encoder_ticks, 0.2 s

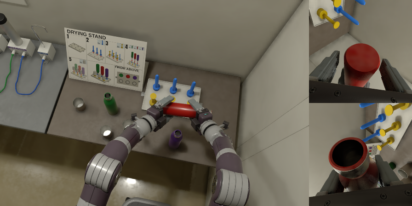R joints 2 29 4 113 118 38 136, 589 -88 1109, 70 52 -49, -51 -12 -85, 59. L joints -11 9 42 94 142 37 135, 575 4 1106, 75 -53 -39, 52 12 84, 84. Torso joints 748. Base. Camera 154 9 2193, 37 5 -93, 19 -98 2
2074,2373,2096,3337,3391,2483,3597,59,1922,2151,2531,3122,3663,2471,3587,84,748,0,0,2048

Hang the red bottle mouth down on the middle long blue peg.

2075,2372,2097,3339,3391,2485,3597,54,1909,2183,2530,3089,3682,2465,3577,84,748,0,0,2048
